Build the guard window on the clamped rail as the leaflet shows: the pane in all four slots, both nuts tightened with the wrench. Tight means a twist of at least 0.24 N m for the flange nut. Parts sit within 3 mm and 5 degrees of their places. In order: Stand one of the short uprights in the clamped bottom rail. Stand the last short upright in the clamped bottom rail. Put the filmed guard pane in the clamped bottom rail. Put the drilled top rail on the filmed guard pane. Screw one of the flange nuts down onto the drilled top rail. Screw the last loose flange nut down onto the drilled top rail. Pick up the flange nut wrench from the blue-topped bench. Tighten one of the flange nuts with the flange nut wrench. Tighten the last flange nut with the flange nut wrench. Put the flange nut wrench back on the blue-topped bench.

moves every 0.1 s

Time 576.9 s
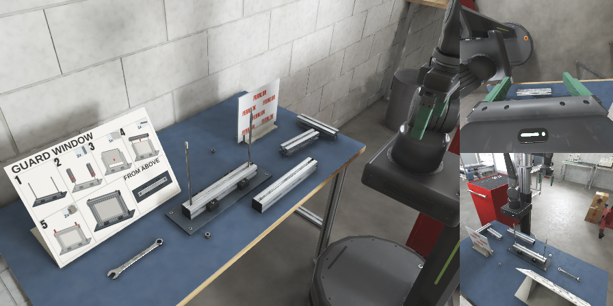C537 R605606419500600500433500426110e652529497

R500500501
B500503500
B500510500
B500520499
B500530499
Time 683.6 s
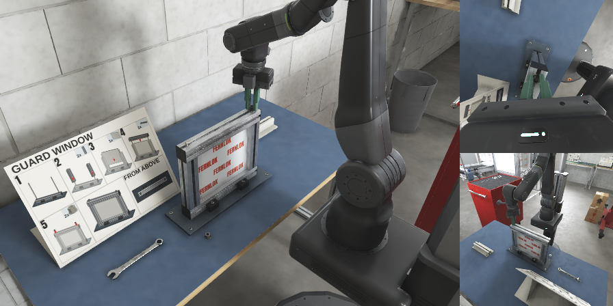C537 R517644501500600500589500455012e559533437

R500499499500556501500
R499499499500556500500
R499499499500555500500
R499499499500555500500
R499499499500555500500
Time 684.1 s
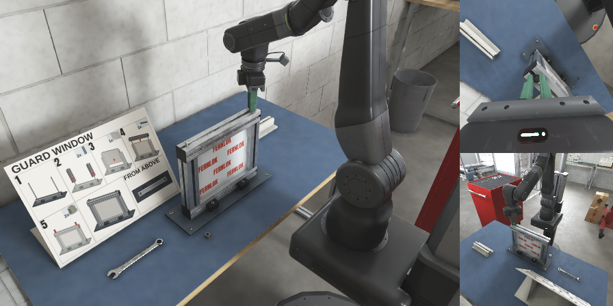C537 R517644501500600500505500400012e559533437

R499499499500556500500
R499499499500556500500
R499499499500555500500
R499499499500555500500
R499499499500555500500
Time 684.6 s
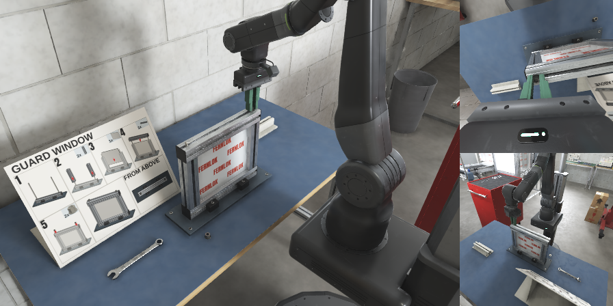C537 R517644501500600500416500445012e559533437

R499499499501555500500
R499499499501556500500
R499499499500556501500
R499499499500555501500
R499499499500555500500
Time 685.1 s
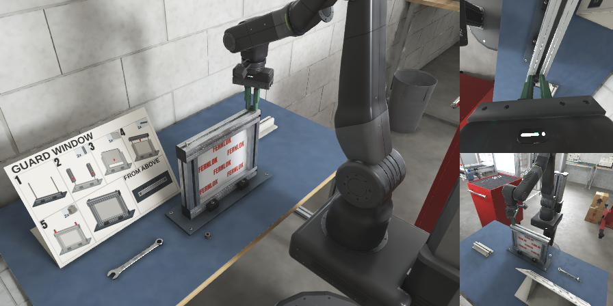C537 R517644501500600500407500536012e559533437

R499499499500555500500
R499499499500556500500
R499499499500556500500
R499499499501555500500
R499499499501554500500
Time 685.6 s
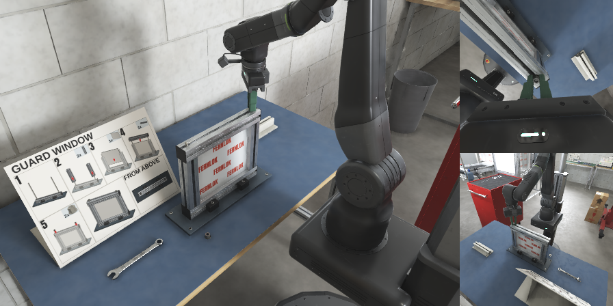C537 R517644501500600500494500600012e559533437

R499499499500548501500
R500499499500539501514
R500499499500524500510
R499499499500511500500
hold
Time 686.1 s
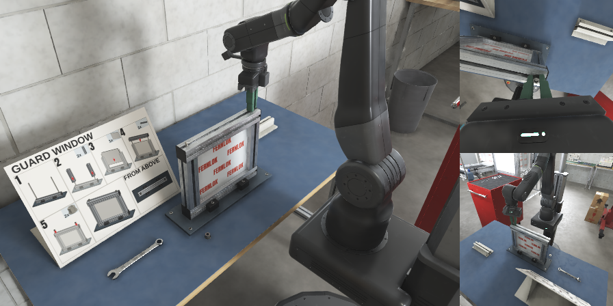C537 R517644501500600500543500590021e558533437

hold
hold
hold
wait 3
R501500500500489500500
R501500500500475500500
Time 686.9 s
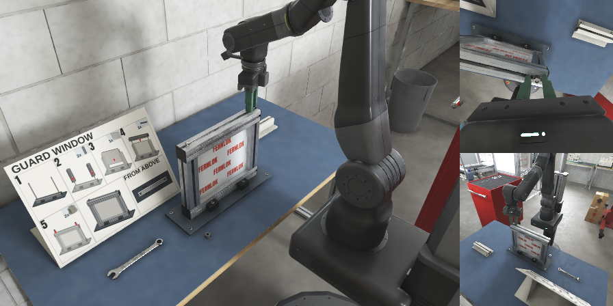C537 R517644501500600500541500591022e558533437

R501499499500461500500
R501499499500450500500
R500500499500445501500
R500500499500445501500
R501499499500445500500
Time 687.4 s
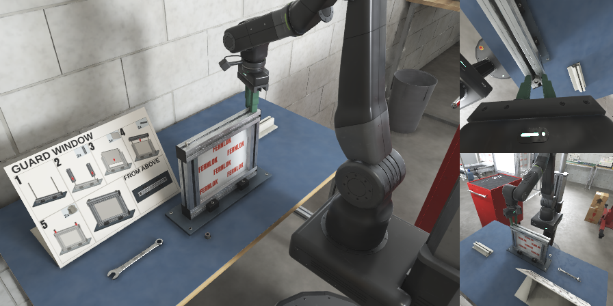C537 R517644501500600500459500591022e559533437

R501499500500445500500
R500500500500445500500
R500500499500444500500
R501499499500444500500
R501499499500445500500
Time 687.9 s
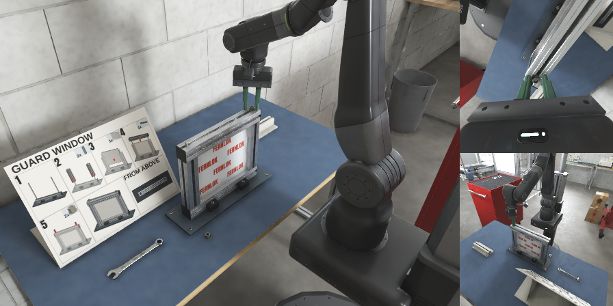C537 R517644501500600500401500510022e559533437

R501500500500445500500
R500500499500445500500
R500499499500445500500
R501499499500444500500
R501499500500444500500
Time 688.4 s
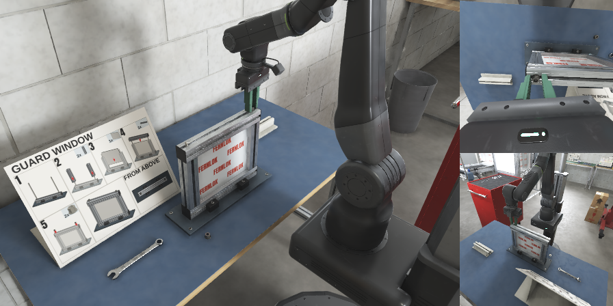C537 R517644501500600500450500413022e559533437

R500500500500445500500
R500500499500445500500
R500499499500447501500
R501499499500456501500
R501500500501468500500
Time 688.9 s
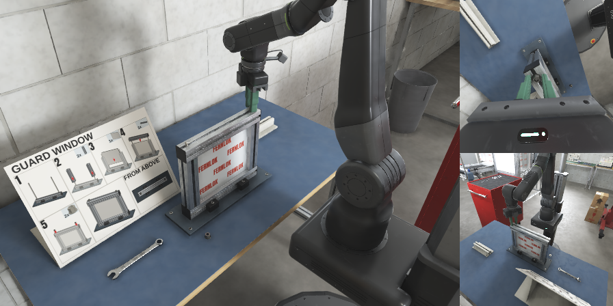C537 R517644501500600499543500410022e559533437

R501500500501483500500
R500499499500494500500
hold
R501500499500500500497
hold
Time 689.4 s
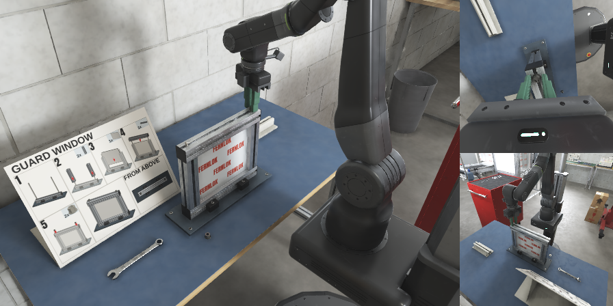C537 R517644501500600500557500418022e559533437

hold
hold
R500499500500501500497
hold
R500500499500500500497
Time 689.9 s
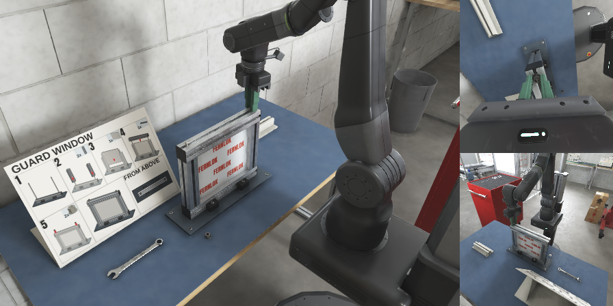C537 R517644501500600500556500417016e559533437

hold
R500499500500500500497
hold
R500499500500503500500
R500499500501518500500
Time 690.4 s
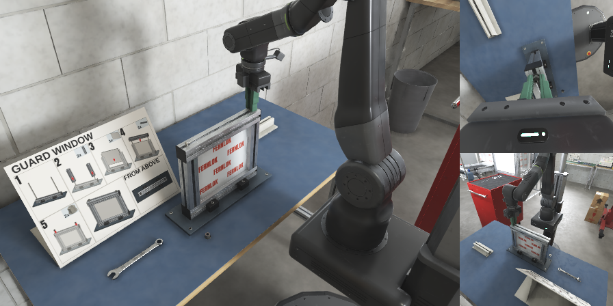C537 R517644501500600500552500415013e559533437

R500499500501536500500
R500499500500548500500
R501499500500553500500
R501499499500555500500
R501499499500555500500
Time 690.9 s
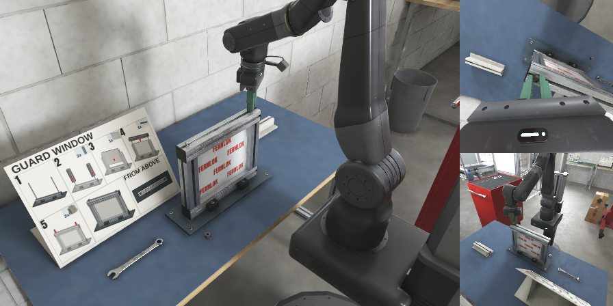C537 R517644501500600500472500404013e559533437

R501499499500555500500
R500499499500555500500
R500499499500556500500
R500499498500556500500
R500499498500555500500
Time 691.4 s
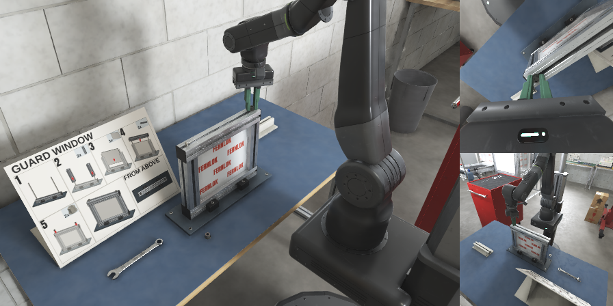C537 R517644501500600500403500476013e558533437

R500499498500555500500
R500499498500555501500
R499500498501555501500
R499500498500556500500
R499500498500556500500
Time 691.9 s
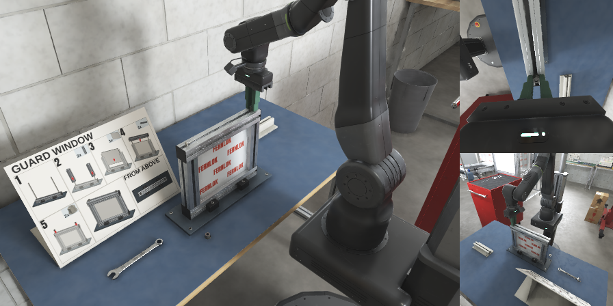C537 R517644501500600500430500572013e559533437

R499500499500555500500
R499499499500554501500
R498499499500551501500
R498499499500544501500
R499499499500526500500
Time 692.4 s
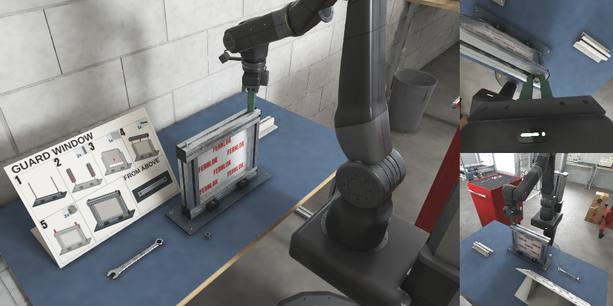C537 R517644501500600500523500597014e559533437

R500499499500509500507
R500500499500502500500
hold
hold
hold
hold
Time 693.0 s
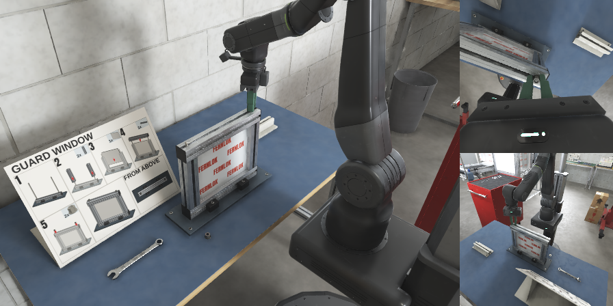C537 R517644501500600500527500596014e558533437

R500499499500500500516
hold
hold
hold
R501494499
R501484499
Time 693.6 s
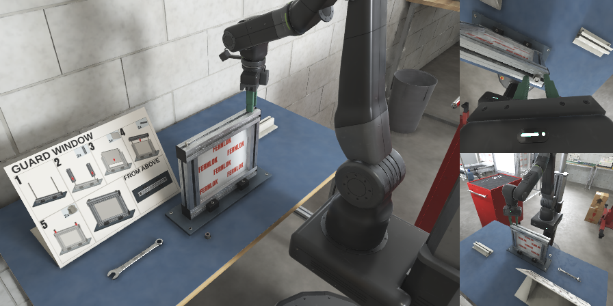C537 R517642501500600500527500596030e559533437

R501477490500495500506
R503476475500486500500
R504480460500478500500
R505485451500473500500
R505489447500471500500
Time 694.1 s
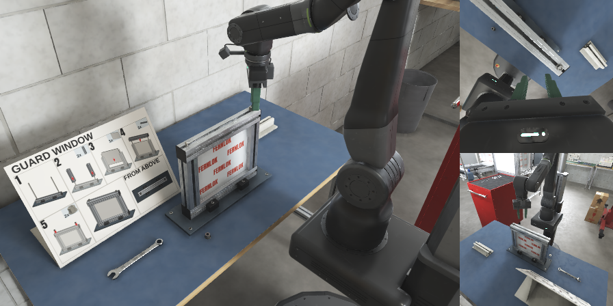C537 R519632483500600501492499600036e570529423

R506490446500470500500
R505492447499470500500
R503495449499470500500
R500500454499470500500
R497507459499470500500
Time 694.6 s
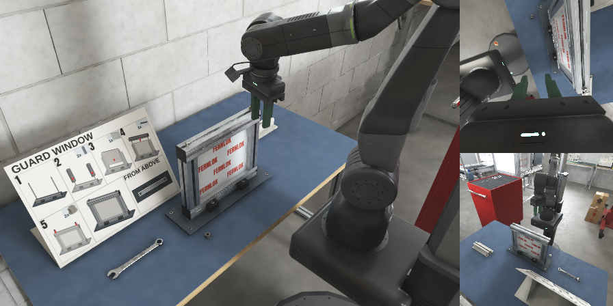C537 R520630456500600501440499580036e589529412

R492515466499469500500
R488523472499469500500
R484531478499470500500
R480538484499470500500
R477544488499470500500
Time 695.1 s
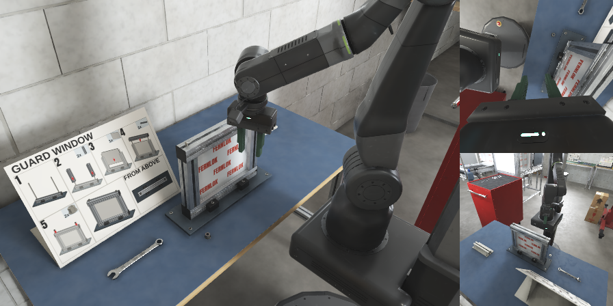C537 R514643444500600500408500539036e581529415

R476547490500470500500
R476548492500470501500
R476549492499470501500
R476549492499470500500
R475549492500470500500
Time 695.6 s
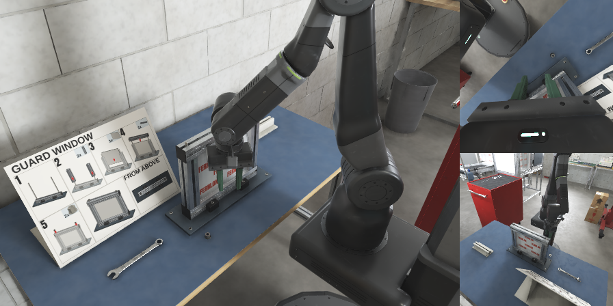C537 R499672438501600500402501478036e548534418

R476549493500470501500
R476549493500470501500
R477546493500472501500
R480541493500475501500
R485532495500479501500
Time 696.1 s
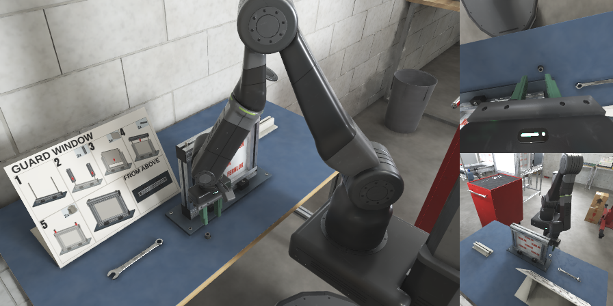C537 R487696434500600500426500432036e517550417

R489523496500485500500
R494513498500492500500
R498505500500497501500
hold
hold
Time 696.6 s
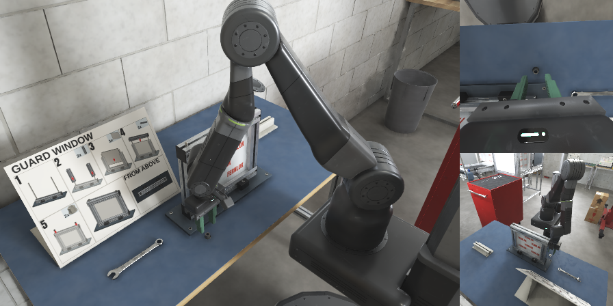C537 R485702433500600500434500425036e510555416

hold
hold
hold
R502499501
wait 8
R501503500500497500500
R502507500500494500500
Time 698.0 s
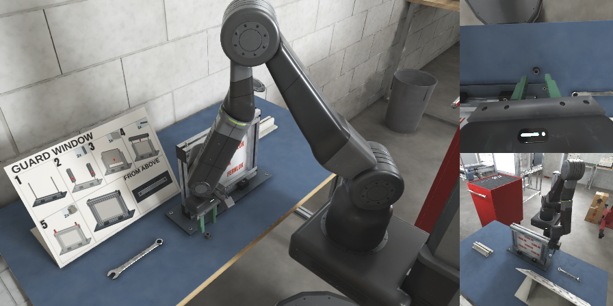C537 R485702434500600500434500424036e509556417

R502510500500492500500
R501511499500491500500
R501512499500492500500
R502512500500494500500
R502511500
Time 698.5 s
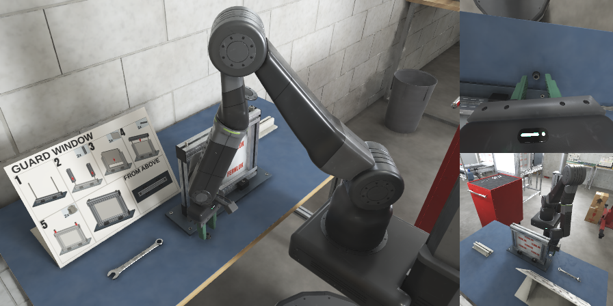C537 R485708433500600500447500415036e504561416

R501509500500499500500
R501505500
hold
hold
R501499500499500500464
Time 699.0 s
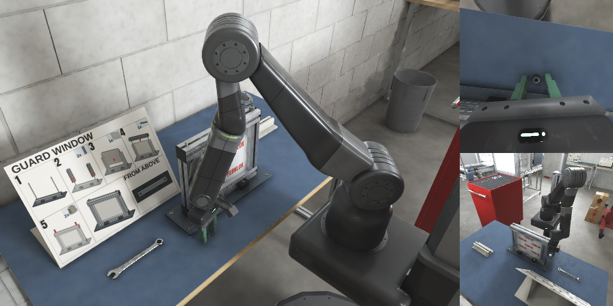C537 R485711433500600500448501415036e502563416

hold
R501499501500500501500
hold
hold
hold
hold
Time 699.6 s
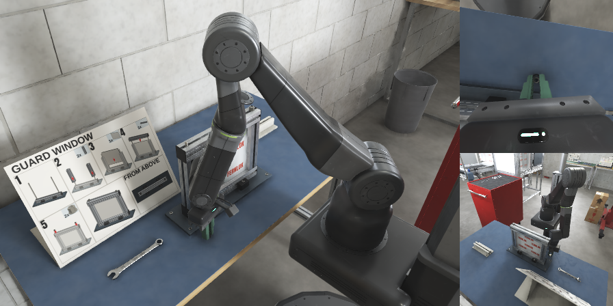C537 R485711433500600500448500415012e502563417

hold
R501488500500499500500
R502476499500497500500
R505465497500489500500
R507460496500481500500
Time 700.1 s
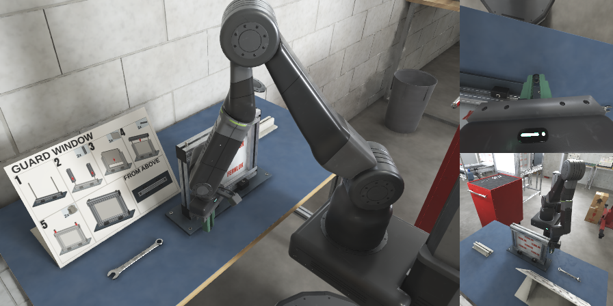C537 R486700433500600500458500409012e510555416

R509461494500474500500
R511466493500470499500
R511469493500469500500
R511469493500469500500
R511469493500469500500
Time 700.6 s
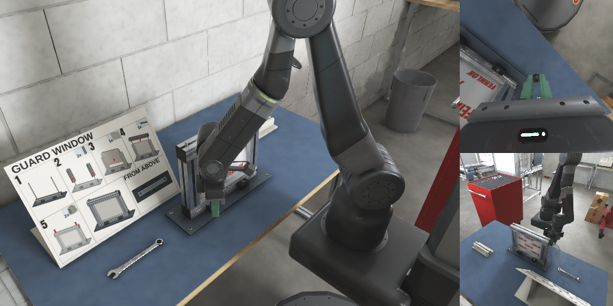C537 R492681429500600500513500401012e529542414

R511469494500468500500
R511469494500468499500
R510469494500469499500
R508471496500469500500
R506472498500469500500
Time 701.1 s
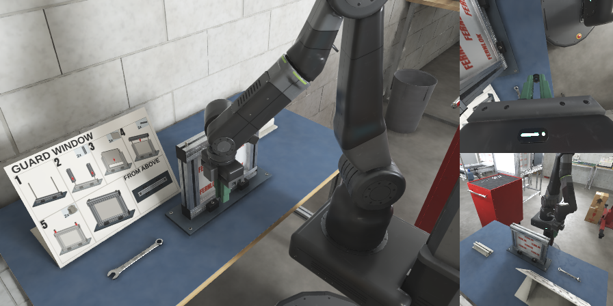C537 R497665426500600500567500426012e549533413

R503473501500469500500
R501474503500469500500
R498476506500468500500
R496477508500468500500
R493478510500469500500
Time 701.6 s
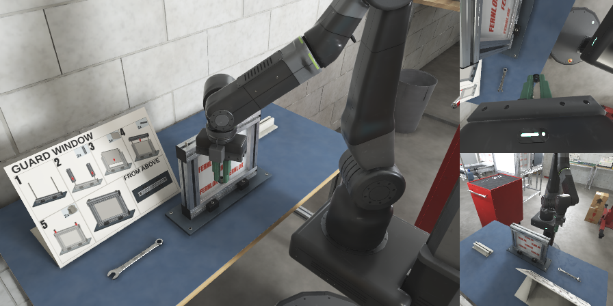C537 R496651429500600500597500476012e562530414

R492480512500469500500
R489481515500469500500
R486482518500469500500
R484484520501468500500
R482485521501468500500
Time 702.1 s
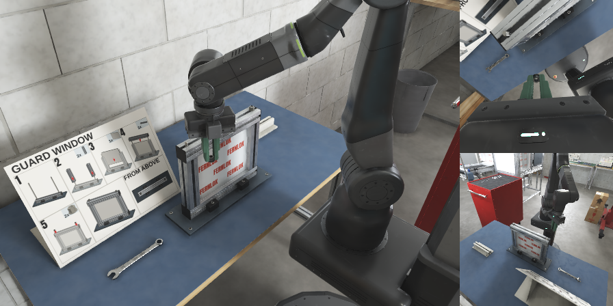C537 R489643436500600500596500529012e562530416

R481485522500469500500
R481485523500469500500
R482485523500468500500
R482487522500469500500
R484493520500473501500
